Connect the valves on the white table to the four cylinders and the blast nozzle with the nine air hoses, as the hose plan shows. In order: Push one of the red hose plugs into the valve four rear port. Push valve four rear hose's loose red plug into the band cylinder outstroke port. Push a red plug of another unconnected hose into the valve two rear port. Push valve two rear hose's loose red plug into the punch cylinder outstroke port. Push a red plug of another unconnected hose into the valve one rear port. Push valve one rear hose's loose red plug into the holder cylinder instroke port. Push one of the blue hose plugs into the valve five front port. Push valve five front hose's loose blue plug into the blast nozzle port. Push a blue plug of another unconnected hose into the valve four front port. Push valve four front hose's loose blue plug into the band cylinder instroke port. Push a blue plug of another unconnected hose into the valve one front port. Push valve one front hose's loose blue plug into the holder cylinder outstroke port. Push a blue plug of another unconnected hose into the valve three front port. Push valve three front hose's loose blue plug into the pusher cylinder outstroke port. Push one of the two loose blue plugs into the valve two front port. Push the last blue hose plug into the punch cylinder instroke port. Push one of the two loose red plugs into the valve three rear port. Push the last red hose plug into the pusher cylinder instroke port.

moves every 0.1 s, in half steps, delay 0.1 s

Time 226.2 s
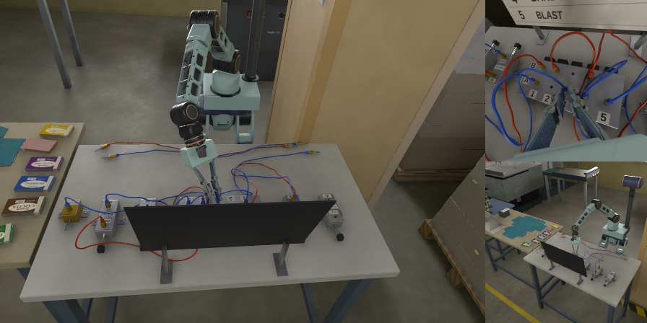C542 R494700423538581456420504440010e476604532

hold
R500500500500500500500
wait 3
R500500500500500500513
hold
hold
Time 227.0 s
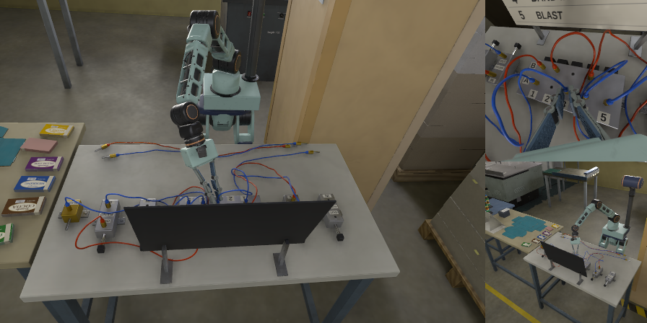C542 R494700423538581456420504440016e476604532

hold
R499496502
R493480510
R485460519
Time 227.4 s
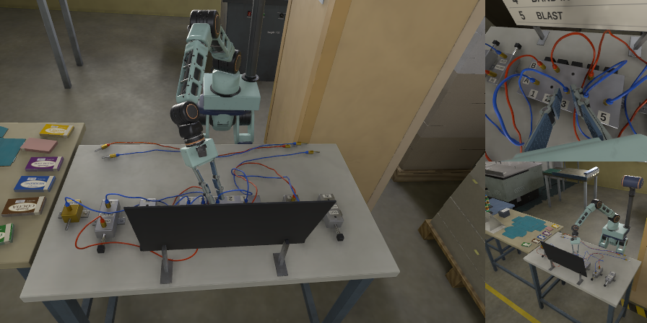C542 R494699423538581456420504440024e476603533

R481442528502502499500
R483434536507506496516
R498430536515514494500
R514432534523518492500
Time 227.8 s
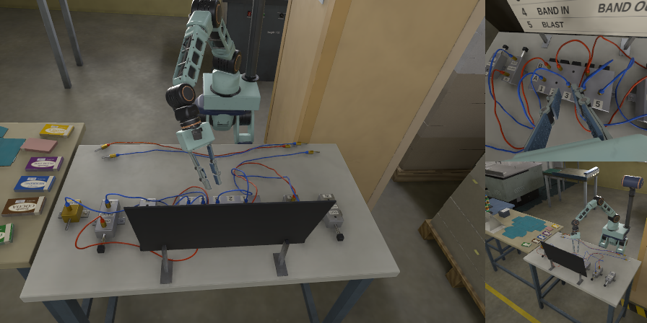C542 R490686430538582457418508443031e477597540

R527440530526520490500
R531446529528524490500
R536456531526524490500
R541466536526522490500
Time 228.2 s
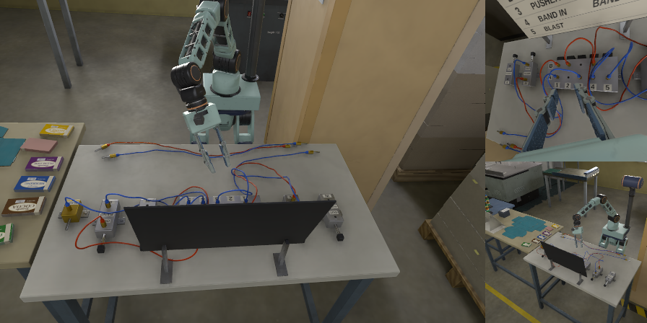C542 R496673436537587467411523461040e483592544

R549478542526522490500
R557490546526522490500
R560498551526522490500
R561502553526522488500
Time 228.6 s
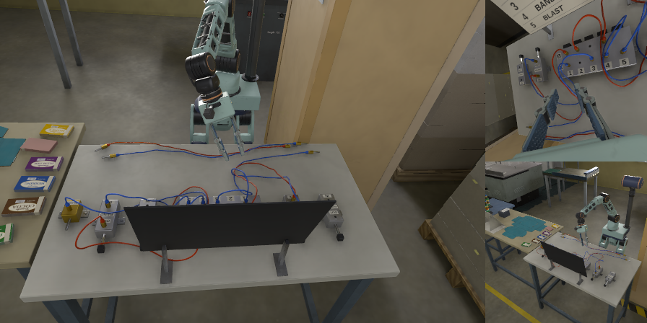C542 R508669446539589477408535482040e489589547

R561500553526522488500
R563500555526524490500
R565500554526524490500
R563500553526522490500
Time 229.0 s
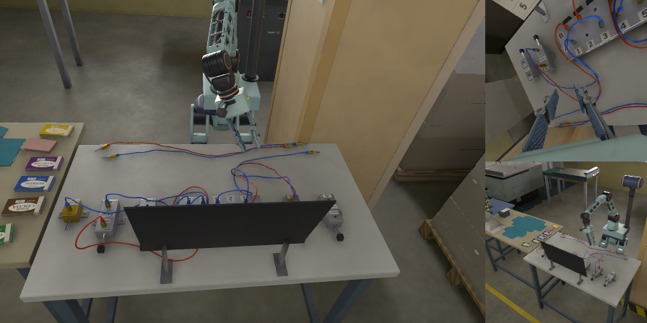C542 R521669458542590487410544507040e493586552

R560500551526522488500
R563500553528522488500
R563500555526522490500
R563500553526522490500
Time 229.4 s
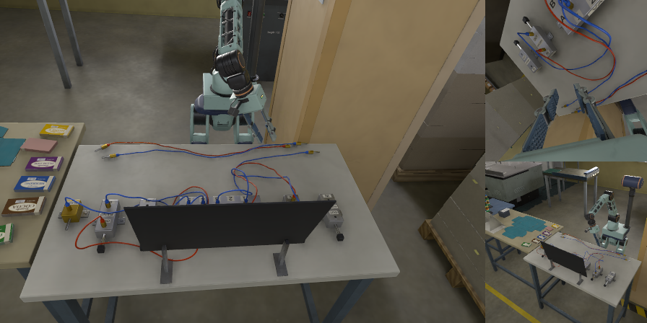C542 R533669468548588495416547528040e496584556

R563500553526522488500
R561500553526522488500
R561500555526522490500
R563498553526524490500
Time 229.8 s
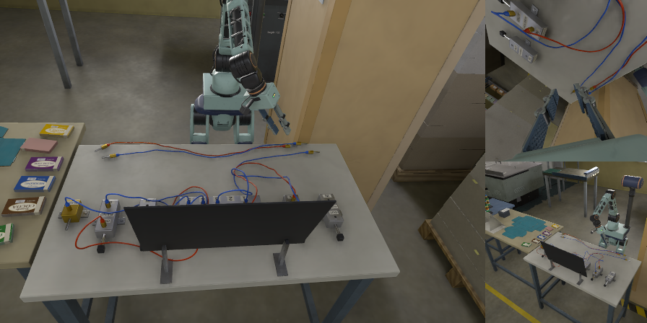C542 R549669481555583504428545554040e499582560

R563498553526524490500
R560500551526522488500
R562504551526522488500
R557512548526522490518
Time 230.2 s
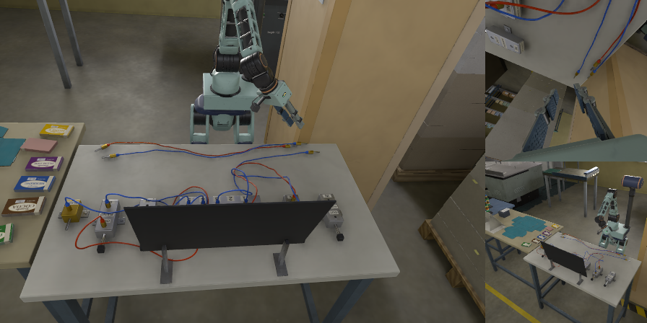C542 R563669492562578509443537573040e501580564

R549526542526522490500
R540542532526524488500
R532560526526524488500
R527570521526522490500
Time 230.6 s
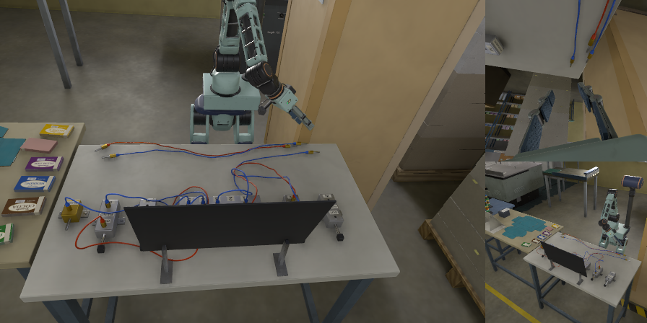C542 R573676501570570512460525588058e502580565

R524572520524522491500
R522572519524524491500
R516566512523522492500
R508560506521518492500
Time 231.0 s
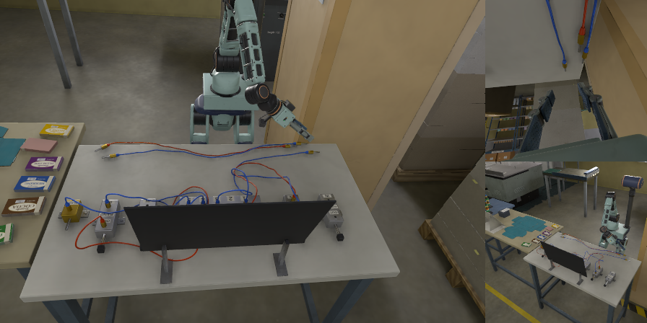C542 R579692505577563512477509597058e504584556

R505548505515514494500
R503532503509510495500
R501516502
R499504498502502499500
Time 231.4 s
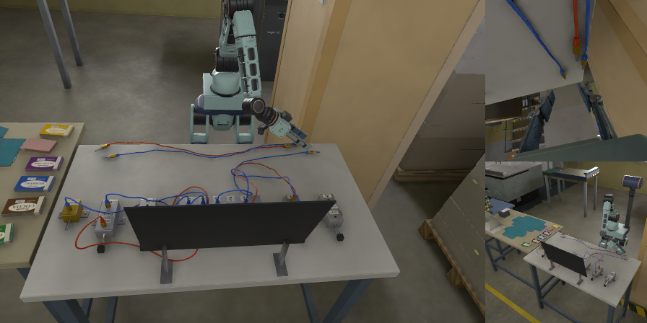C542 R580701506581558511487500599058e504589547

hold
hold
R504508501500500500464
R511518503
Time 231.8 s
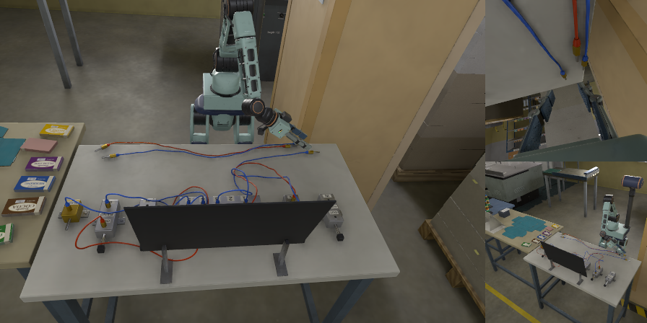C542 R580701506581558510488500599058e504589546

R516526504
R515530502499498502500
R511532501
R507532502500500500500
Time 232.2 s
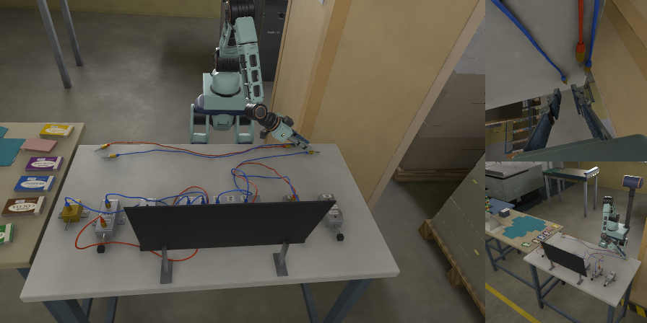C542 R583707506580558511487500599022e505592543

R502528501
R500522500
R500518500
R500514500
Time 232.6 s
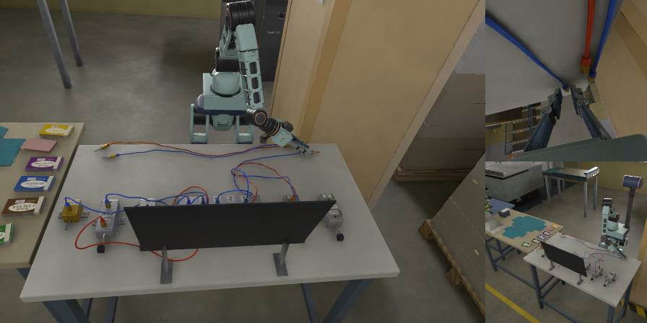C542 R583713507581558511487500599022e506596538

R500508500
hold
hold
R500504500501500502490
R500504500501500502490
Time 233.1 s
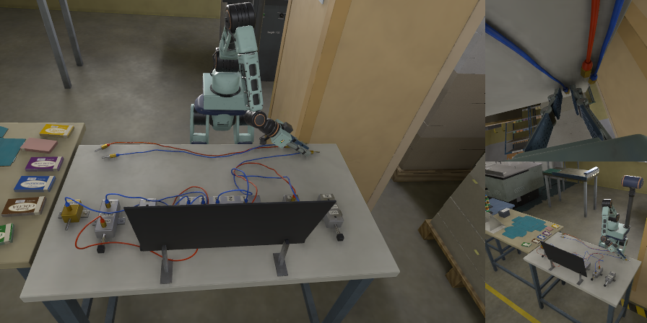C542 R583714507581558511487500599022e506597537

R500504500500500500490
R501504502500500500488
hold
hold
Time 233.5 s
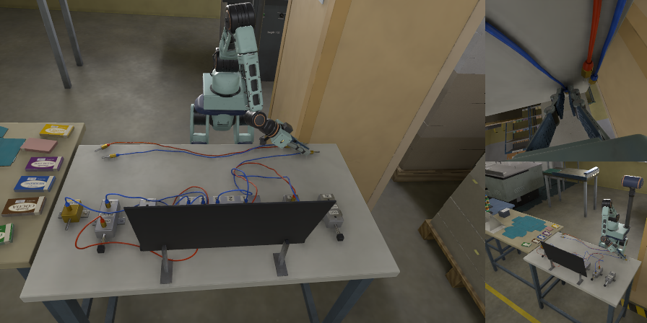C542 R583714506581558511487500599011e506597537

R500500500
R500484500497498503500
R501464498493494506500
R502442493488490510500
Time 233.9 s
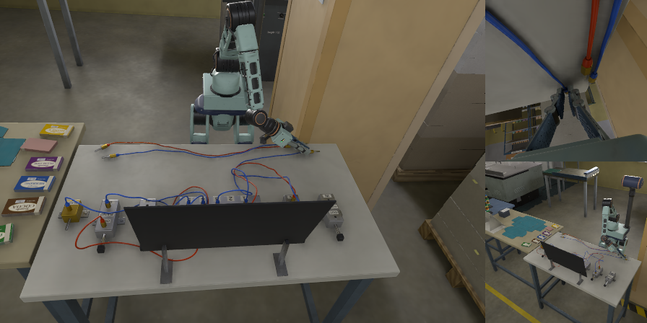C542 R583713506580559511486501599010e506596538

R501430483485486513500
R502426472482482516500
R505430467478480517500
R507432465476478517500
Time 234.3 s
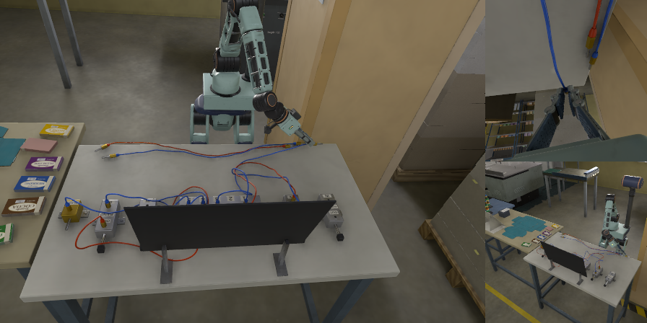C542 R584697502572568512474511596010e507588550

R506434463476478517500
R504434463478480517500
R504432463476480517500
R505434465476480517500
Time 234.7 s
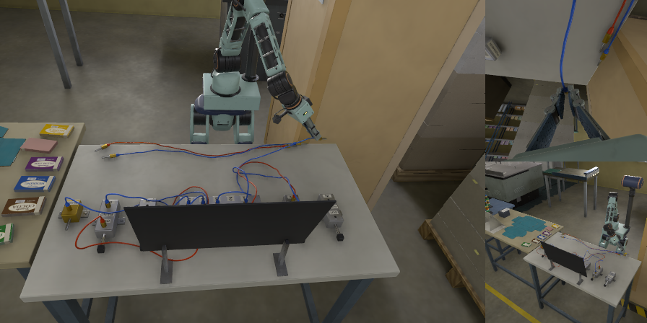C542 R585682494560579509457523587010e510584557

R506432463476478517500
R506434463478478517500
R506438463478480517500
R506444457476480517500
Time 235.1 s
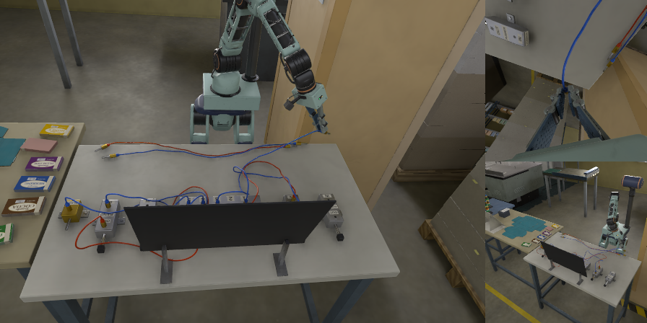C542 R586668486548588503439530574010e513584559

R509454450476480517500
R510476439476480517500
R511492428476480517500
R512498424476480517500
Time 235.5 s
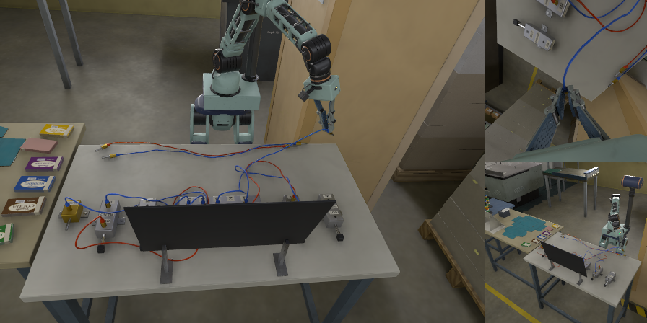C542 R587659474535593494425532557010e518587555

R512500424476480517500
R513500421476478517500
R513500421476478517500
R512502424475480515500
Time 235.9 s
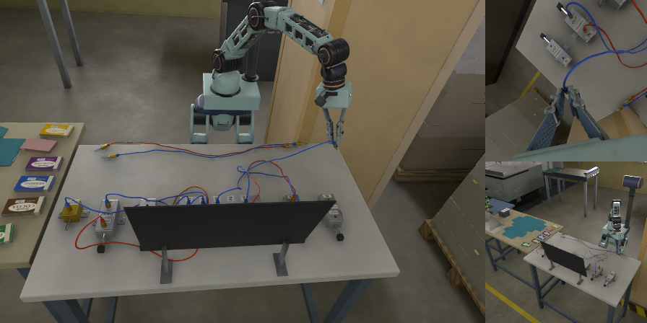C542 R590659456524595482412529538010e526596545

R510500424473480516500
R506504432474480518500
R500510442476480517500
R497512447475480515500
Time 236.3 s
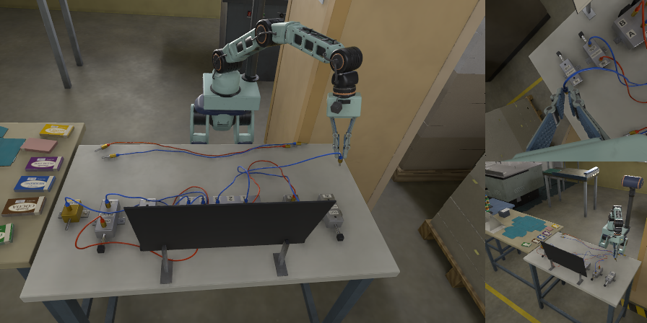C542 R591660441515594468404522519010e534607537

R497514447473480516500
R503526445474480518500
R509540445476480517500
R518560447480482516500
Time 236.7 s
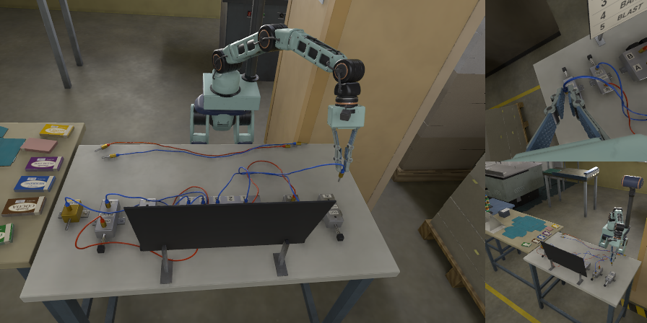C542 R591665429509588454401511501010e537611536

R522574452483484513500
R516580468486488508500
R506578486489492505500
R501558498493496504500
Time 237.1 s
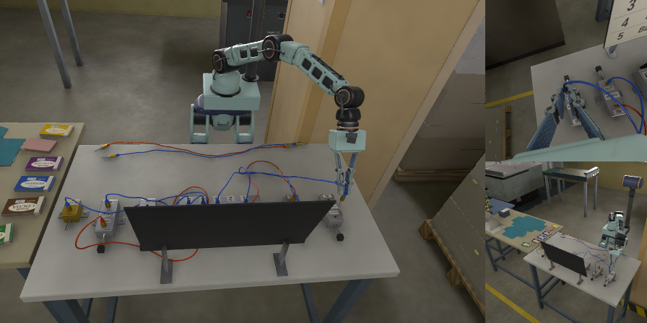C542 R595681421507583445401501489010e542618533

R502542501497498503500
R500526500498498501500
R498508501
R498498501500500500500
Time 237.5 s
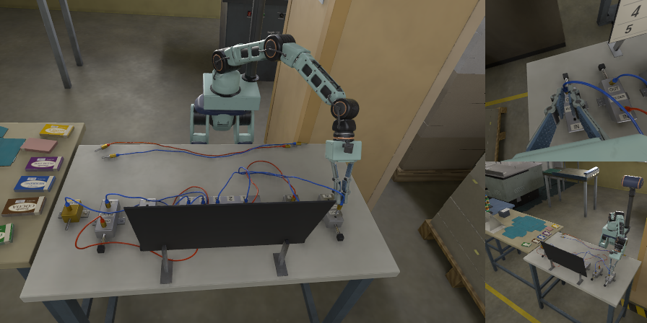C542 R595689420507581442401499487010e543619534

hold
hold
R500504500
R501506498499500498500
